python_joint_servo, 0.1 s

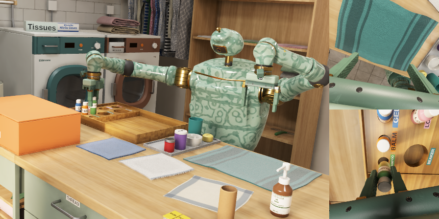R joints 114 75 -90 84 -132 126 -128, 491 -522 97, 1 1 -100, -100 -4 -1, 29. L joints 138 49 -101 89 162 -134 89, 516 297 234, 1 1 -100, -4 -100 -1, 110. Torso joints 228. Base. Camera 2022 754 545, -85 -48 -22, -51 86 8
right.servo_j([1.997, 1.317, -1.565, 1.460, -2.311, 2.201, -2.241])
right.gripper.move(0.029)
left.servo_j([2.409, 0.848, -1.757, 1.552, 2.829, -2.344, 1.551])
left.gripper.move(0.110)
torso.move(0.228)
base.move(0.000, 0.000, 0.000)

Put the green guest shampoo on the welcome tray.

right.servo_j([1.990, 1.320, -1.563, 1.460, -2.305, 2.190, -2.236])
right.gripper.move(0.027)
